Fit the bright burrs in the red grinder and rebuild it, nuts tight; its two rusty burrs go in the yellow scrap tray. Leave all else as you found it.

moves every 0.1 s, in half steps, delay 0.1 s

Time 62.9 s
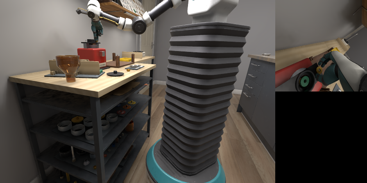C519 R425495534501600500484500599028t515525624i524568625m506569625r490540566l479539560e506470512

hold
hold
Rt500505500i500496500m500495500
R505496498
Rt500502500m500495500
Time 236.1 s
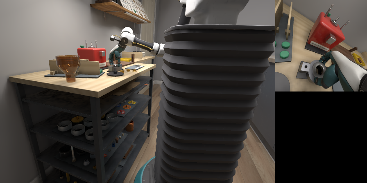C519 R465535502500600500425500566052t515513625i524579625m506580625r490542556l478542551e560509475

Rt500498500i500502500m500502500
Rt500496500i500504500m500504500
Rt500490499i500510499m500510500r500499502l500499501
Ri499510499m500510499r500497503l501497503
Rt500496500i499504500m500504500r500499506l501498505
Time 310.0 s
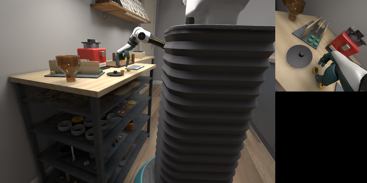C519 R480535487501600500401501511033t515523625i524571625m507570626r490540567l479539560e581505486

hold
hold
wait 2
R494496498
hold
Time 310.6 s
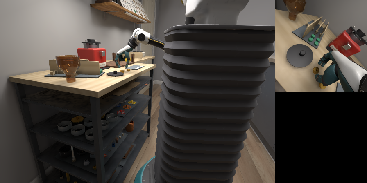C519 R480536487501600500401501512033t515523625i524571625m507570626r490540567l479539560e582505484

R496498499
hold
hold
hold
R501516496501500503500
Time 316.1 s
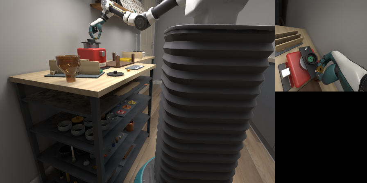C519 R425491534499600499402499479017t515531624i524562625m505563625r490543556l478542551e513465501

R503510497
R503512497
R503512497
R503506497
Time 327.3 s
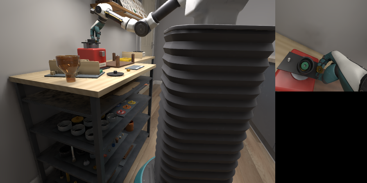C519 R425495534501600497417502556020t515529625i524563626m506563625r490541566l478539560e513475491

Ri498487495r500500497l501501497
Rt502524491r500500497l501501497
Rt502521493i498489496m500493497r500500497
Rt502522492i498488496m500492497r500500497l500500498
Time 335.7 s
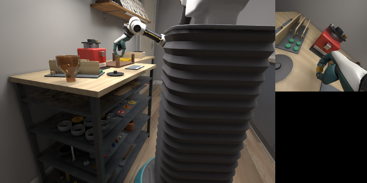C519 R472518501500600501406500533017t514531624i524562626m507564625r490541558l479540552e572499498

R420450509499460502500
R422452510499460502500t504529488r500501499l500501499
R421454511499460502500
R422454510500462500500
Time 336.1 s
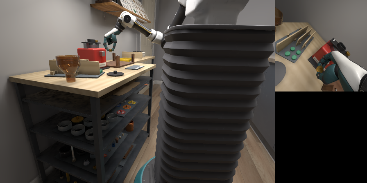C519 R456509503500600500400500506017t514531624i524562625m505564625r490542557l478541551e555494502

R422454510502462501500r499501499l500501500
R422452510501462503500t503528489
R424452510501460503500
R424452510500460500500
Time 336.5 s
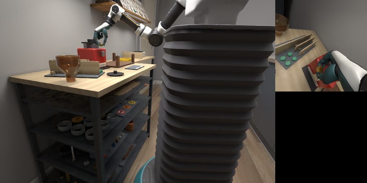C519 R440500505500600500402500480017t514531624i524562625m505564625r490542556l478542551e535489499

R424452510500460500500t503526490m501488495r500501500
R424452510501462503500
R431456509501464503500
R442462506502470501500t503526490i497485494m499489495
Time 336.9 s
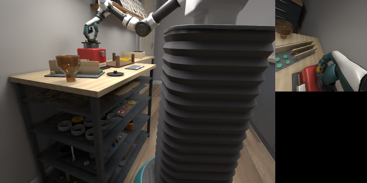C519 R424492508499600500411499454017t514531624i524562625m507564625r490543556l478542551e514475493

R454472504502474501500t503525491
R470490502501482503500i498486495
R485508501501490503500t503526490i498485494
R496514499t503524491i498486495m500490496
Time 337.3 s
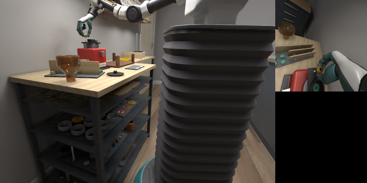C519 R415488509499600500420499440017t514531624i524562625m505564625r490543556l478542551e501457488

R501504498500500500500t502519494i498489496m501492497
hold
hold
hold
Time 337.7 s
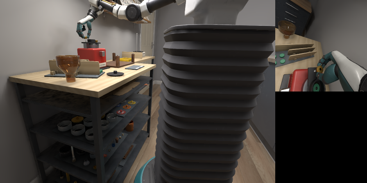C519 R414490509499600500420499439017t514530624i524562625m507564625r490543556l478542551e500456488

hold
R505496498
R510494497t502521493
hold
hold
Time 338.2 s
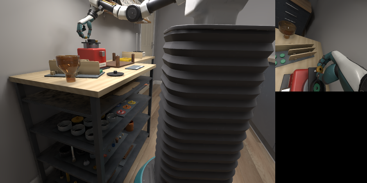C519 R415490509499600500420499440017t513530624i524562625m507564625r490543556l478542551e501457488

hold
R501500496500500496500t503522493i497489496
R502502494498500493500
R502504494
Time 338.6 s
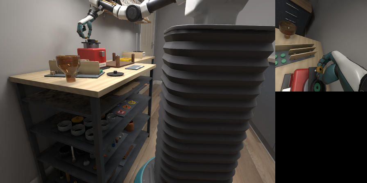C519 R415490509501600499420501440017t513530624i524562625m507564625r490543556l478542551e500456488

R504506495500500496500i498488496
R503506497
R503506497
R503510497
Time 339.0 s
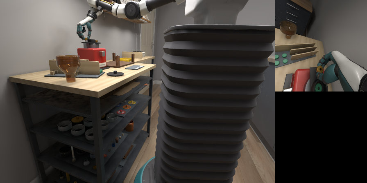C519 R415492509504600499420502440017t513531624i524562625m507564625r490543556l478542551e499453487

R504512495
Rt504520493
hold
R503498497t504524491i497487495m499491496
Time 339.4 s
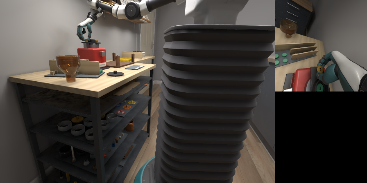C519 R415494508504600499420502440017t514530624i524562625m507564625r490543556l478542551e499454487

Rt504521493i497489496m499492497
Rt504523492i497488496m499491497
R503498499502512501500t505528489i497485495m500489496
R503498499502534501500t505532486i498483493m500487495
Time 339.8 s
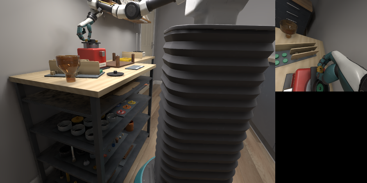C519 R415494508504600499420502440017t514530624i523562625m506563625r490543556l478542551e499454487

R503498497502552501500
R503498497503558499500t503531487m500488495
R503498497503572499500t503530488i496484494
R503498497505590498500t504528488m500488495
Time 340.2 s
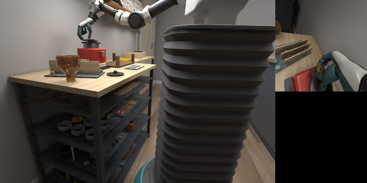C519 R415494508503600499405503470016t514531624i525561625m506563625r490543556l478542551e504466486

R503498497504588500500t504526490i497486495m499490496
R503498497503554499500t504525490i498486495
Rt504524491i498487495m499491496
Rt504523491
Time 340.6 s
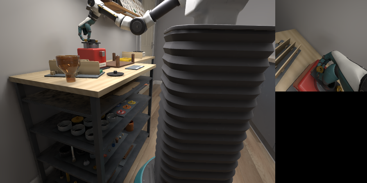C519 R415494508503600499401503517017t513531624i525562625m506564625r490543556l478542551e506475480

hold
Rt503519494i497489497m500492498
Rt501507498i499496499m500497499
Rt500499500i500501500m500501500
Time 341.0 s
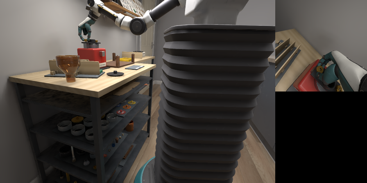C519 R415494508504600499401504517017t514531624i524562625m506564625r490543556l478542551e506475479

Rt500497500i501502500m500503500
Rt500497500i500503500m500503500
R503496499
hold
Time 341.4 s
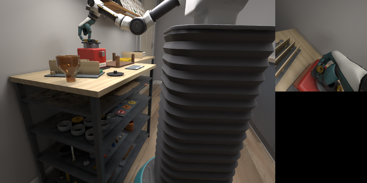C519 R415495508504600499402504517024t514527624i525566625m506567625r490543556l478542551e506475479

Rt500499500m500499500
R502494501
R493496519
R483496534m500499500
R478496501t500499500r500499501l500499501
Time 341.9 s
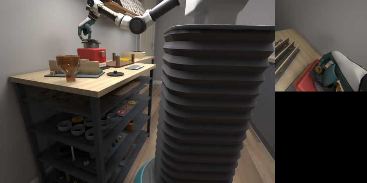C519 R414495511504600499402504517025t513526624i524566625m506567625r490543556l478542551e506473480

R483496449
R512498432r500499502
R540496451t508504500l501500501
R547496511t507506500
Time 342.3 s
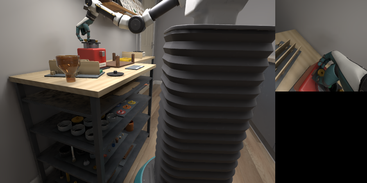C519 R413495505504600499401504517028t511523624i524566625m506566625r490542558l478541552e504473477

R531498560t502502500m500499500r500500502l500500501
R500500570l500500502
R470498542i499497499m500492498
R463496480m500498499r500499501
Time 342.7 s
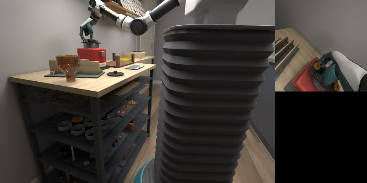C519 R416495513504600499401504517027t515526624i525568626m506567625r490542559l478541554e508475482

R472494430m500501500r500500502l500500501
R508496426m500501500r500500502l500500501
R537494456i500501500r500500502
R547498517t504505499l500500501
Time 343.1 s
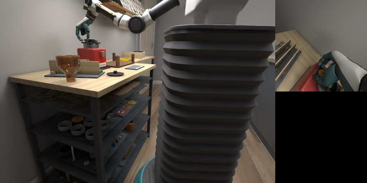C519 R413494504504600499401504517028t513524624i524566625m506567625r490542561l478541555e504473476

R531498565t501502500r500499503l500500501
R500500570r500500502
R470498542m499492498r500499501
R461496479i498495500m500498500r500500501l501499501
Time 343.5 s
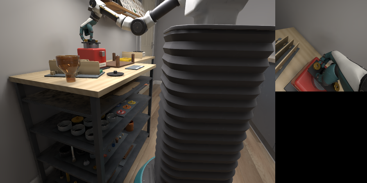C519 R416495513504600499401504517027t515527624i525569625m506567625r490541564l478541556e508475482

R472494430t499500500i499499500m500501500
R508496426m500501500r500500501
R538496454t508505500m500501500l500499501
R546498519t505505499
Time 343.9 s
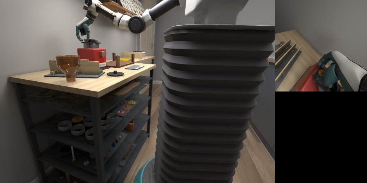C519 R413495504504600499401504517028t513524625i524567625m506567625r490541565l478540557e504473476

R533498566t501502500r500500501l500500501
R499498572l501500501
R470498542t499500500m500492498
R461496479i499496500m500498500
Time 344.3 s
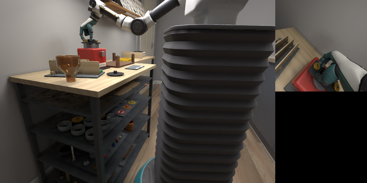C519 R416495513504600499401504517027t515527624i524569625m506568625r490541566l479540558e508475482

R472494430i500499500l500499501
R510496427m500501500
R538496454t509505500m500501500
R546498519t505505500
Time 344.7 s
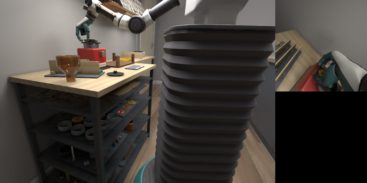C519 R413495504504600499401504517028t513524624i524567625m506567625r490541566l479539559e504473476

R533498567t501501500
R499498572m499495499
R470498542m499492498
R461496479i499495499m500498499
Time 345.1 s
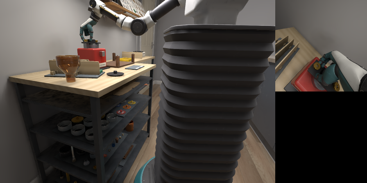C519 R416495513504600499401504517027t515526624i524569626m506568625r490541566l478539559e508475483

R472494430i500499500
R510496427m500501500
R538496454t508506500
R546498519
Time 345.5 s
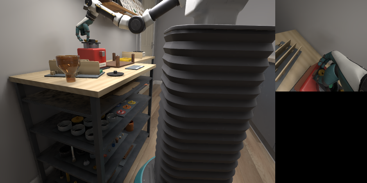C519 R413495504504600499401504517028t513524625i524567625m506567625r490541566l478539559e504473476

R531498567t501502500
R499498572m500495499
R470498540t499500500m500493499
R461496479m500498500
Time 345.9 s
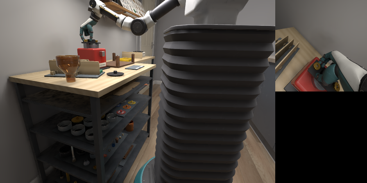C519 R415495513504600499401504517027t516527624i524569626m506568625r490541566l478539559e508475482

R474494431t499500500
R509494429m500501500
R539496453t508505500
R547498517t505505499
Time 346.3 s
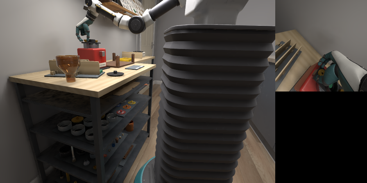C519 R413495504504600499401504517028t513524625i524567625m506567625r490541566l479539559e504473476

R531498565t501501500
R499498572m499495499
R470498542m499492498
R460496481m500498500
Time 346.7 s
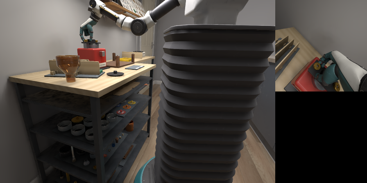C519 R416495513504600499401504517027t515526625i524569626m506568625r490541566l478539559e508475482

R472494430
R510496427
R538496454t508506500
R546498519
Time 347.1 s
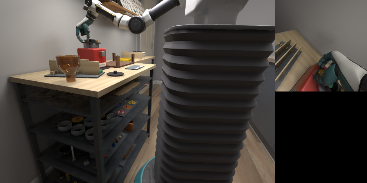C519 R413495504504600499401504517028t513524625i524567625m507567625r490541566l478539559e504473476

R531498565t501502500
R499498572
R470498542t499500500m499492498
R461496479m499498499
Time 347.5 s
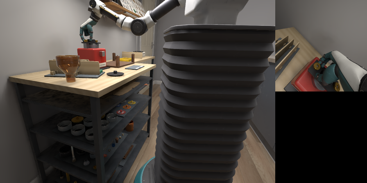C519 R416495513504600499401504517026t515527625i524569626m507568626r490541566l478539559e508475482

R472496430
R510496427m500501500
R538496454t509505499
R546496519
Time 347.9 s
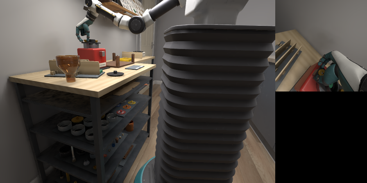C519 R413495504504600499401504517028t513524625i524567625m506567625r490541566l479539559e504473476

R531498565
R499498572t500500501m499495499
R473498545m499492498
R476496495t499500500i498495499m500498499
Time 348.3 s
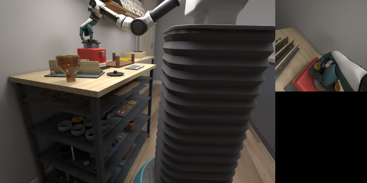C519 R416495513504600499401504516027t516526624i524569626m506568625r490541566l478539559e508475482

R499496461i499499500
R513496460m500501500
Ri500501500
hold
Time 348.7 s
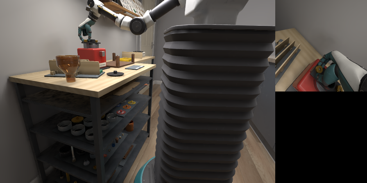C519 R415495509504600499402504517025t514526624i523567625m506567625r490541566l478539559e506474480

R502498501
hold
hold
hold
R501494496
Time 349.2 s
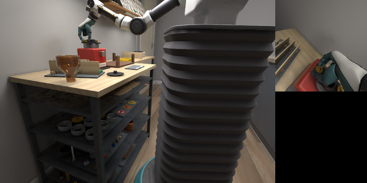C519 R415495509504600499402504517026t515527624i523567625m506568625r490541566l478539559e506474479

hold
R499496497
hold
hold
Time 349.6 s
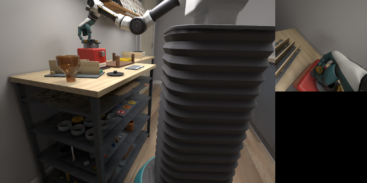C519 R414495509504600499402504517026t515526624i523567625m506568625r490541566l478539559e506474479

hold
R503496497t501499500i500496500m500496500
hold
Ri500496500m500496500
Rt500501500i501500500m500501500
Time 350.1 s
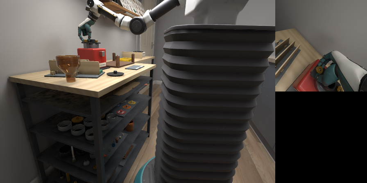C519 R414495509504600499402504517024t515525624i523564625m506564625r490541566l478539559e506474479

Rt500508499i500497499m500498499r500500499l500500499
Rt501519495i499492497m500493497r500500497l501501498
Rt503529490i498486496m499487495l501501497
Rt503530488i498486495m499487495r500500497
Rt503527489r500500497l500500498
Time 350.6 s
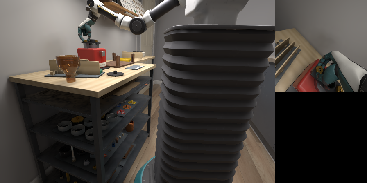C519 R414495509504600499402504517018t515529624i524562625m506562624r490541564l479540557e506474479

Rt503528489i497486495l500500498
Rt503530488i497485495m500488495r500500497l500500498
Rl501501498
R503494499502516501500r500501497l500501498
R503494499503548499500
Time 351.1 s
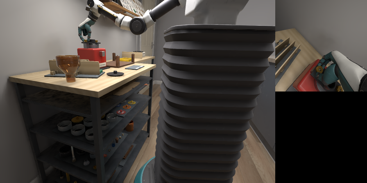C519 R414495509504600499402504517017t515529624i523562625m506561624r490540560l479540554e506474479

R501496498504578500500t503529489m500489495r500501497l500500498
R501494498504590500500
R503494499504576500500t505527490i498488495m500489495r500501498l500501498
R503494499503542499500t507525491i498489496m499489495
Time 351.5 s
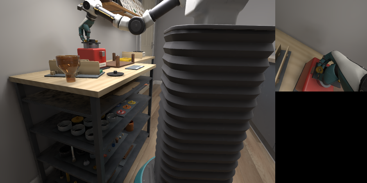C519 R414495508504600499418504557017t511529624i524561625m506562625r490541557l479541552e504475472

R504494500503514499500t509524492i498490496r499501499
R504494500t510523492i498491497m499489495
hold
Rt508519494i498493497m500492496r500501500
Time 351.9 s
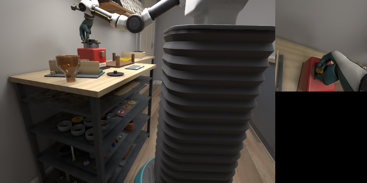C519 R414495508504600500430503571017t511530624i524560625m506562625r490542556l478542551e502474468

Rt502507499i499497499m500497499r500501500
Rt499499500i500501500m500501500r501500500
Rt499497500i500502500m500503500r500499500
Rt500496500i500504500m500505500
Rt502486500i500516500m500515500r499500503l500499501
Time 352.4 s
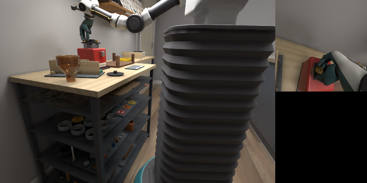C519 R414495509504600500430503571022t510527624i524563625m506564625r490542556l478542551e502473468

Rt503475500i500529500m500526501r500499504l501498505
Rt503468500i500535500m500534501r500498508l500498504
Rt503472499i499528499m500529500l501499506
Rr500500504
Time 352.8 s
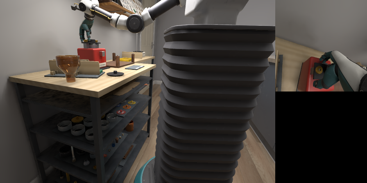C519 R414495509504600500430503571082t513498625i524596626m506595626r490540562l478540555e502473468

Rr500500502l501500504
Rr500500502l500500502
hold
hold
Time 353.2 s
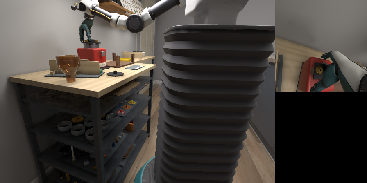C519 R414495509504600500430503571096t515488623i523605624m506606625r490540565l479539559e502473468

R503492497
R502478494500498500500
R502460488499494502500
R505456470499482502500
R507466452497470501500
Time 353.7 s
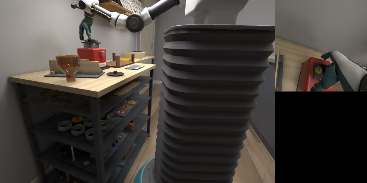C519 R414492508504600500429503570096t515487623i523605624m506606625r490540566l478539559e501473468

R508484439497462501500
R506494438497460501500
R506504438497460501500
R506508438497460503500
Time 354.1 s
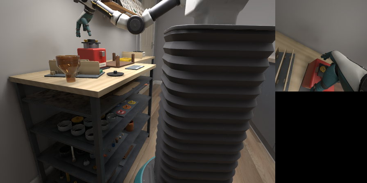C519 R415488498503600499414503552096t515487623i523605624m506606625r490540566l478539559e503476466

R508512439497462503500
R508512439497462503500
R508512439497460501500
R506512436497460501500
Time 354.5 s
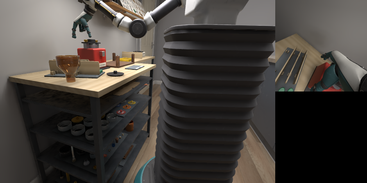C519 R416491486502600498404502527096t515487623i523605624m506606625r490540566l478539559e506481463

R506512438499462504500
R508512439499462504500
R508514439497460503500
R508510439497460503500
